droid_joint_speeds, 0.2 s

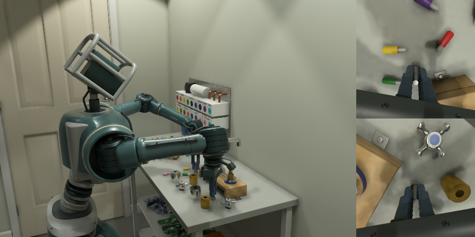R joints 99 25 -114 96 -84 70 112, 461 -91 831, 0 -1 -100, -70 -72 1, 11. L joints 99 35 -115 89 -82 70 111, 506 187 831, 0 0 -100, 87 -49 0, 11. Torso joints 333. Base. Camera -79 -1156 1444, 34 91 -24, 93 -35 -3

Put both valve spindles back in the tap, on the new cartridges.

[0.01, 0.00, 0.01, 0.00, 0.01, 0.01, 0.00, 1.00, 0.01, 0.00, 0.00, 0.00, 0.01, 0.01, 0.00, 1.00, 0.000, 0.000, 0.000, 0.00]
